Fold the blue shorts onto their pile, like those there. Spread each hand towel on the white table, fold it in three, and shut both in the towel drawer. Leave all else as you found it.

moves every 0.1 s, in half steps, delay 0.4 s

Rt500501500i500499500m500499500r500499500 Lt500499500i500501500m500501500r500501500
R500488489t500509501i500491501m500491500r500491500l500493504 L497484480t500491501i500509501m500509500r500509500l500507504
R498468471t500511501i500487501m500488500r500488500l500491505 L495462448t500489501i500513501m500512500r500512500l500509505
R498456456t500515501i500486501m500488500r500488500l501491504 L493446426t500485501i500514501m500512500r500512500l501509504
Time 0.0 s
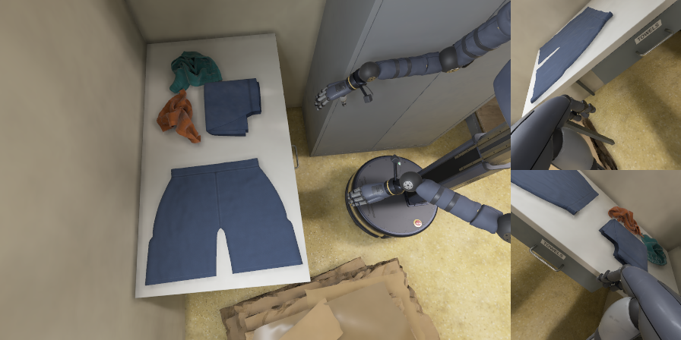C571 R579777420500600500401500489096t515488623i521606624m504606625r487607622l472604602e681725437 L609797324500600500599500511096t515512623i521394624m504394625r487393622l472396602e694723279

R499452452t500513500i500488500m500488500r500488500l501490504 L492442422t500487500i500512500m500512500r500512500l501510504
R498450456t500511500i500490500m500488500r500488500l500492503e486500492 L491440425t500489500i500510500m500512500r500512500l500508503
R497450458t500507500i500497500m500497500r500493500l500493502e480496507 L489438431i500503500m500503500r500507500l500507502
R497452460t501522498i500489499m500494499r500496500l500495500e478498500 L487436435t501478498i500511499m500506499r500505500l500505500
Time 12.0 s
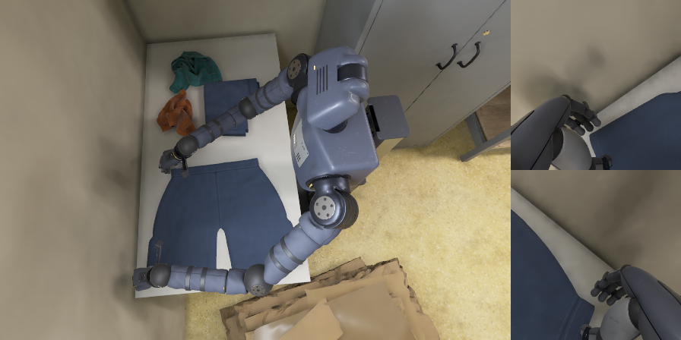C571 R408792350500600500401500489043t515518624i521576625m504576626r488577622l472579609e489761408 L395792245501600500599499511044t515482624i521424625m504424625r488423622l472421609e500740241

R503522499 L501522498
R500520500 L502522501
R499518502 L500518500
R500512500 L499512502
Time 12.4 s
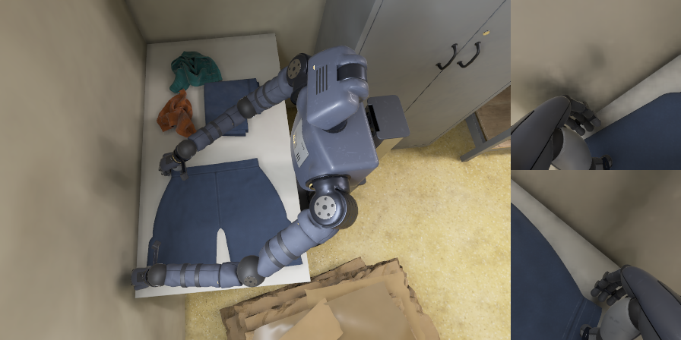C571 R406799350500600500401500489043t515518624i521576625m504576626r488577622l472579609e488760409 L391799245500600500599500511044t515482624i521424625m504424625r488423622l472421609e495739247

R502510501 L500510500
L500510500t501500500
hold
R499510502t501499501 Lt502500500
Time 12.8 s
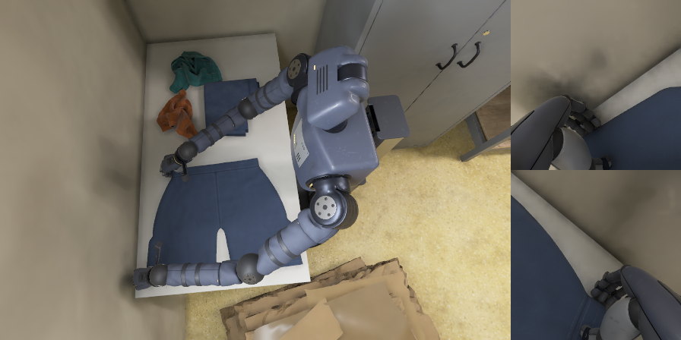C571 R406802350500600500401500489043t515518624i521576625m504576626r488577622l472579609e489761408 L391803245500600500599500511044t514483624i521424625m504424625r488423622l472421609e494740249

Rt501503501i500496500m500495500r500495500l500497500 Lt502496500i500504500m500504500r500504500l500503500
R501510503t500504501i500495500l500496500 L503510499t501495500m500505500r500505500l500504500
R504510501t500505500i500495500m500494500r500495500 L504510500i500504500m500505500r500505500
R506512502t500505500i500495500m500494500r500495500l500496500 L504508500i500504500m500505500r500505500l500504500
R506512502t501505500i500495500m500494500r500495500l500496500 L504510500t501496500i500504500m500505500r500505500l500504500
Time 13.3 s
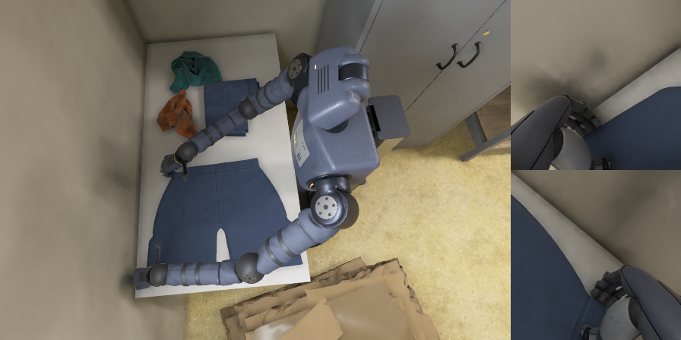C571 R406802350500600500401500489043t515518624i521576625m504576626r488577622l472579609e489761408 L392803245500600500599500511044t514483624i521424625m504424625r488423622l472421609e494740250

R506510502t501505500i500495500m500494500r500495500l500496500 L504510500i500504500m500505500r500505500l500504500
R506510502t501505500i500494500m500494500r500495500l500495500 L506508500t501496500i500504500m500505500r500505500l500505500
R506510502t501505500i500494500m500494500r500495500l500495500 L506508500i500504500m500505500r500505500l500505500
R506510502t500505500i500494500m500494500r500495500l500494500 L506508500t501497500i500504500m500505500r500505500l501506500
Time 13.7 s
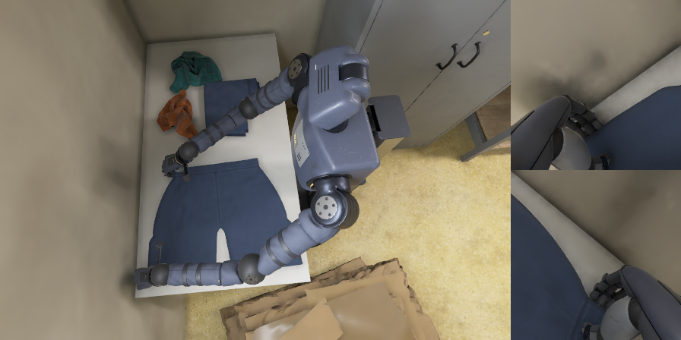C571 R407802350500600500401500489032t514522625i521570626m504569626r488570622l472574609e490761408 L392803245500600500599500511035t514479624i521429625m504430625r488430622l472426609e494740249

R506510502t500505500i500494500m500493499r500495500l501494500 L506508500t501497501i500504500m500505500r500505500l501506500
R506510502t500505500i500493500m500493499r500495500l501494500 L506508500t501497501i500504500m500505500r500505500l500506500
R506510502t501506500i500493500m500493500r500494500l500494500 L506508500t501497501i500505500m500505500r500505500l500506500
R506510502t501506500i500493500m500494500r500494500l500494500 L506508500t501496500i500505500m500505500r500505500l500506500
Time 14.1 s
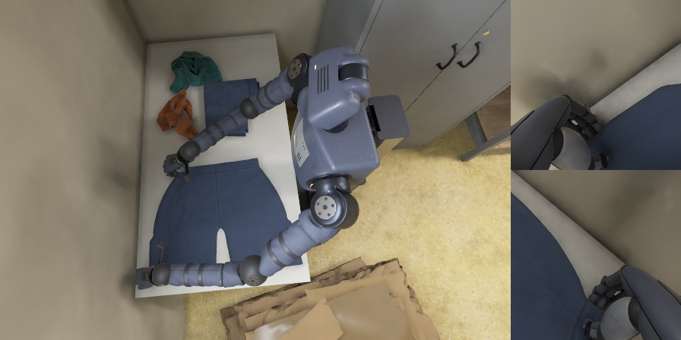C571 R408802350500600500401500489021t515526625i521564626m504562626r488564622l472568609e491761409 L394803245500600500599500511025t514475624i521434625m504436625r488436622l472432610e496741248

R505510504t501506499i500492499m500494499r500494500l500494500 L504508500t500496500i500505500m500506500r500505500l500506500
R505510504t501506500i500492499m500493499r500494500l500494500 L504508500t500496500i500505500m500506500r500505500l500506500
R506510502t501506500i500492498m500493499r500494500l500494500 L506508500t500496500i500505500m500506499r500505500l500506500
R506510502t502517495i499488496m501494497r500494500l500493500 L507508498t500495500i500506500m500507499r500506500l500506500
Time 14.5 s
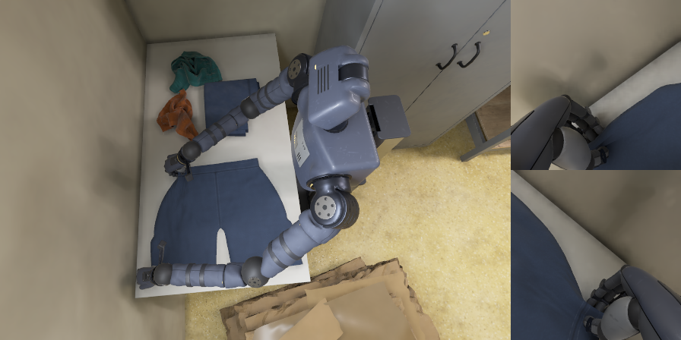C571 R409802350500600500401500489009t514531625i521557626m504555626r488557622l472561610e491762409 L395803245500600500599500511015t515470624i521439625m504442626r488442622l472439610e497742247

Rt504535484i497479490m501488493 Lt500494500i500507500m500507499r500506500l500505500
R505510504t507547473i496472486m502484491 L504510500t500499500i500508499m500508499
R503510503 Li500509498m500503498
Lt501480493i499512495m501508495
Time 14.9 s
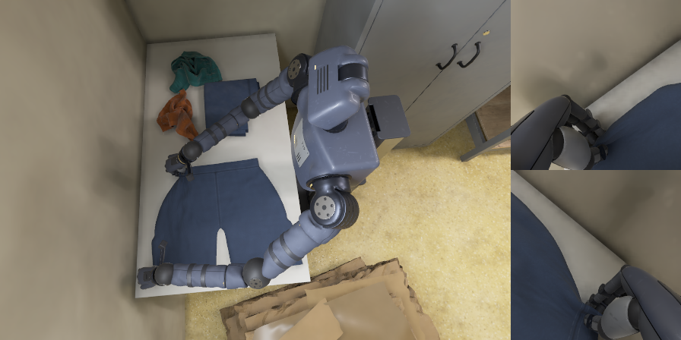C571 R410802350499600500401499489004t514533626i522552626m504551627r488550622l472553610e492762410 L396802246500600500599500511008t515467625i521443626m504446627r488448622l472447610e499743246

Ri496472485 Lt503463484i498517492m501512493
Lt506453474i497523487m502516491
Lm502513493
hold
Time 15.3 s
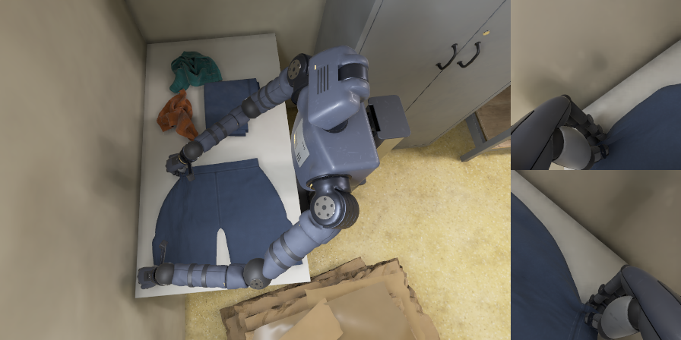C571 R411802350499600500401499489001t514535625i522552626m502551627r488547622l472549610e492763410 L396802246499600500599501511003t516468625i521450625m503449627r488453622l472451610e499743246

Lm502512493
Lt505457475m501513493
R501508503 L501506496
R501502503 L503494497
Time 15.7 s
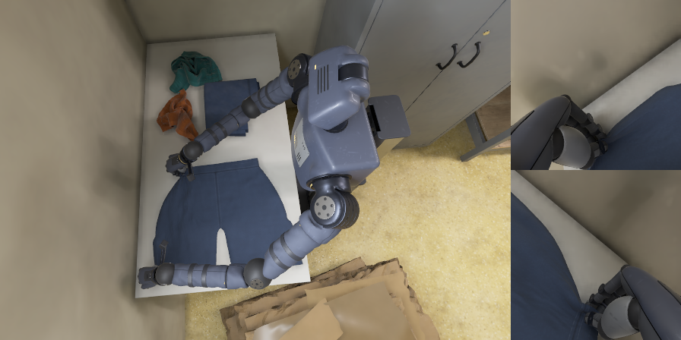C571 R411802350499600500401499489001t514535625i522552626m502551627r487547622l472549610e492763410 L396803246500600500599500511000t516463624i521449626m504452625r488453622l472451610e499743246

R503494503 L505482498i497526487
R505486504 L509468499
R506480502 L512462503
R506480502 L513458501i497527486
R506480502 L514458503
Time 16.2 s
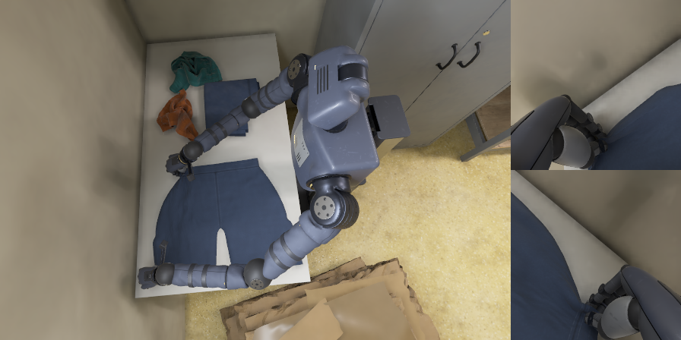C571 R411802350500600500401500489001t514535625i522552626m502551627r487547622l472549610e492763410 L396802246500600500599500511000t517462624i521449626m504452626r488453622l472451610e500743245

R506482502499500502500 L516456502499500502500
R506482500500500504500 L520454504500500504500e523492470
R510482502500500506500 L525450503500500504500e526490467
R510484502500500506500 L528448505500500504500e530490469
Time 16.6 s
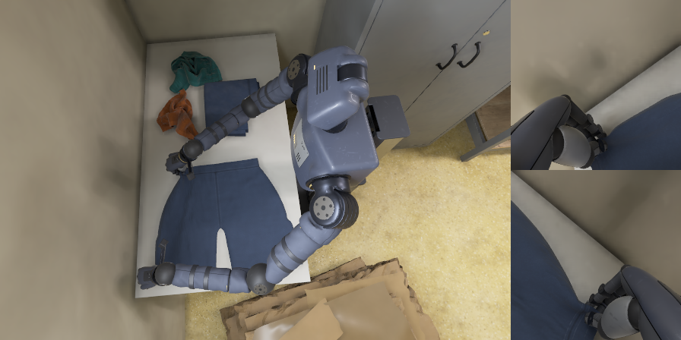C571 R412799351500600500401500489001t514535625i522552626m502551627r487547622l472549610e492762411 L398795246500600500599500511000t517462624i521448626m504452626r488453622l472451610e502742241

R510484502498500506500 L532446506500500506500
R510484502498500506500 L536446508500500506500
R510486502500500506500 L538448508500500506500
R510486502500500506500 L538450507500500506500
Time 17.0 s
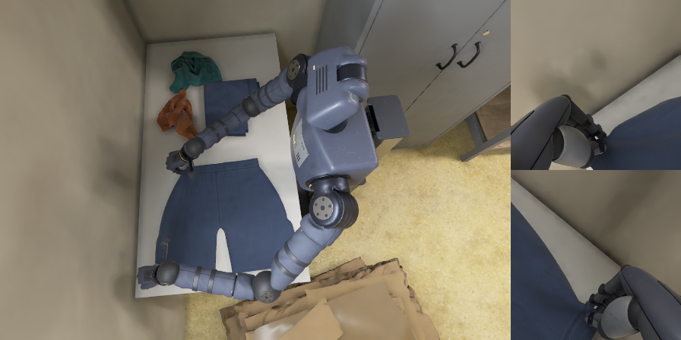C571 R413795351497600500401497489001t514535625i522552626m502551627r487547622l472549610e493763412 L403785246497600500599503511000t517462624i521448626m504453626r488453622l472451610e507741235

R513486501500500506500 L540454507500500506500
R513486501499500508500 L543456506499500508500
R514488501500500511500 L546458508499500508500
R514488501500500511500 L550462509499500508500
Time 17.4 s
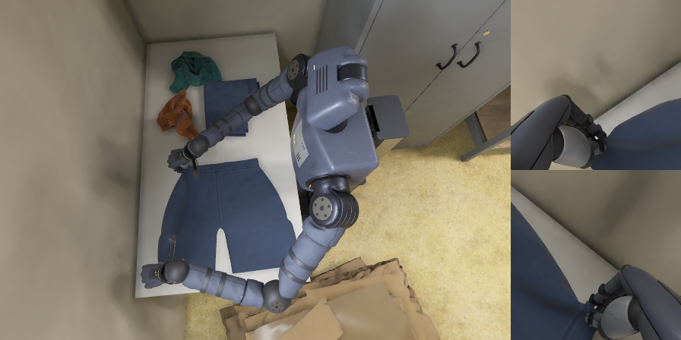C571 R415791351492600499401492489001t514535625i522552626m502551627r487547622l472549610e495764414 L410773248492600499599508512000t517462624i521448626m504453626r488453622l472451610e514739229

R514490503498500510500 L552462510498500510500
R514490503498500510500 L554462511500500511500
R516490502498500510500 L556464509500500511500
R516490502498500510500e511502515 L555468509499500508500
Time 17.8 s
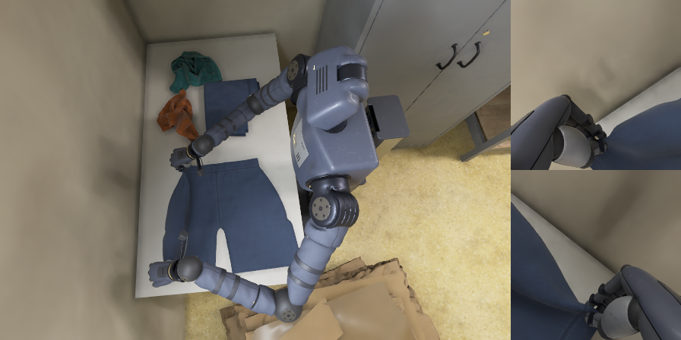C571 R417789351486599499402486489001t514536625i522552626m502551627r487547622l472549610e498765416 L419764249486599498598514512000t517462624i521448626m504453626r488453622l472451610e523737223

R510494502500500506500 L536480508
L512494503499502502500
R498502499
hold
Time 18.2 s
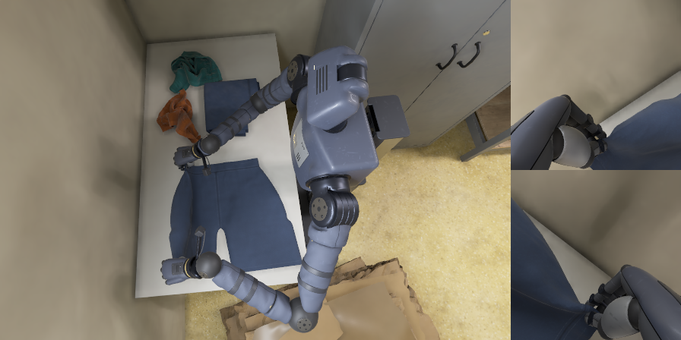C571 R420786352479598497403479489001t514536625i522552626m502551627r487547622l472549610e501766418 L430756251478598498597522512000t517462624i521448626m504452626r488453622l472451610e533733217

hold
hold
L502498501
hold
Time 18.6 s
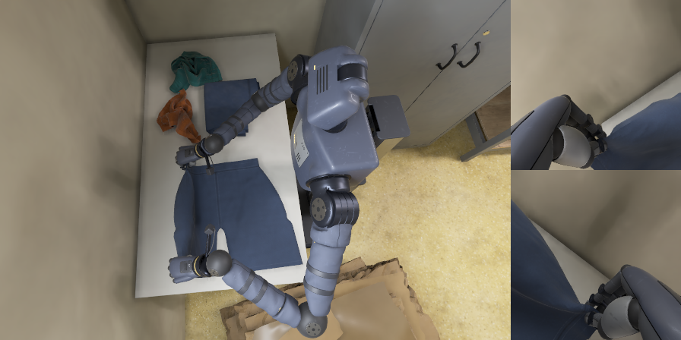C571 R421785352476597497404476489001t514536625i522552626m502551627r487547622l472549610e502766420 L435753252475597497596525511000t517462624i521448626m504452626r488453622l472451610e537731215

hold
hold
L503498499 B499500500
B493500500
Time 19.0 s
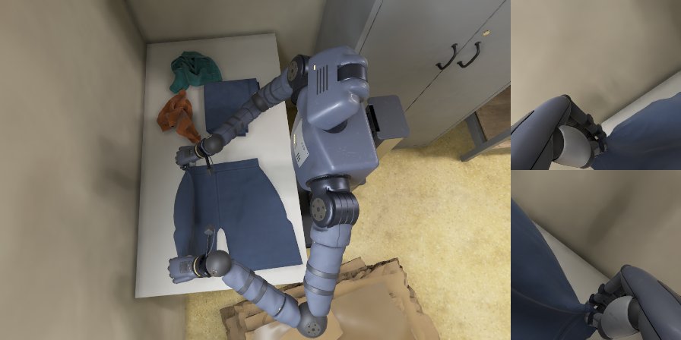C571 R421785352476597497404476489001t514536625i522552626m502551627r487547622l472549610e502766420 L435753252476597497596524511000t517462624i521448626m504452626r488453622l472451610e537731215

B481500500
B466500500
B454500500
B445500499
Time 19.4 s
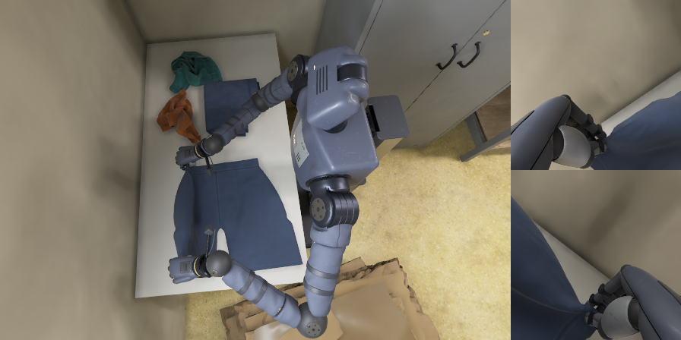C571 R422786352476597497404476489001t514536625i522552626m502551627r487547622l472549610e502766420 L435753252476597497596524511000t517462624i521448626m504452626r488453622l472451610e537731215

B440500499
L500500500 B438500499
B441500499
B446500499
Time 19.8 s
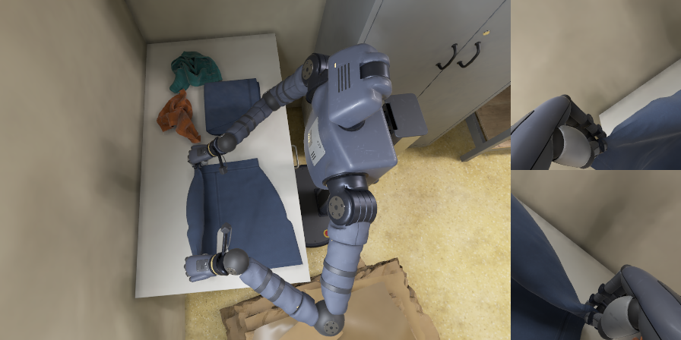C571 R437786354476597497404476489001t514536625i522552626m502551627r487547622l472549610e515766421 L450753254476597497596524511000t517462624i521448626m504452626r488453622l472451610e550731216

B455500500
B467500500
B481500500
hold
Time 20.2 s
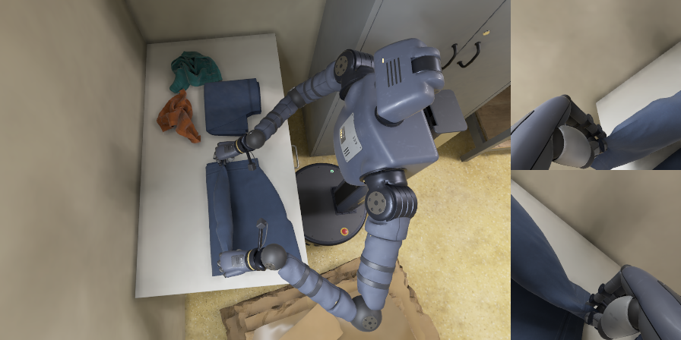C571 R463785357476597497404476489001t514536625i522552626m502551627r487547622l472549610e541766424 L476753257476597497596525510000t517462624i521448626m504452626r488453622l472451610e576731219

hold
hold
hold
hold
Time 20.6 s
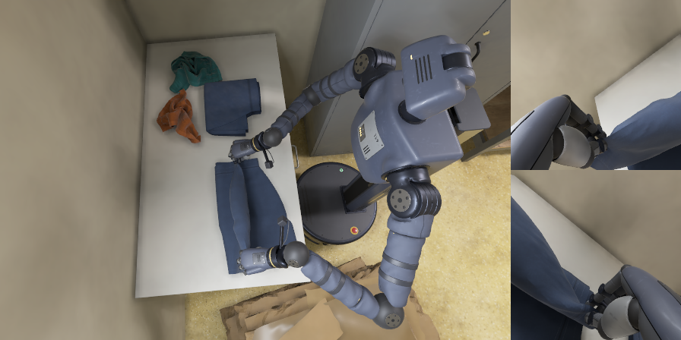C571 R476785358476597497404475489001t514536625i522552626m502551627r487547622l472549610e556766426 L489753259475597497596525510000t517462624i521448626m504452626r488453622l472451610e591731221

hold
hold
hold
hold
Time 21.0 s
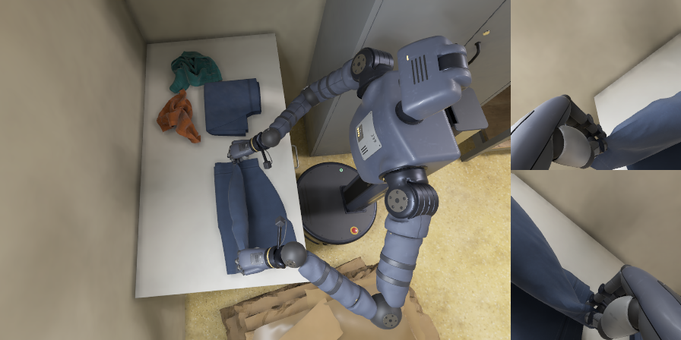C571 R475786358476597497404476489001t514536625i522552626m502551627r487547622l472549610e556766426 L488753258476597497596524510000t517462624i521448626m504452626r488453622l472451610e591731221

hold
hold
hold
hold
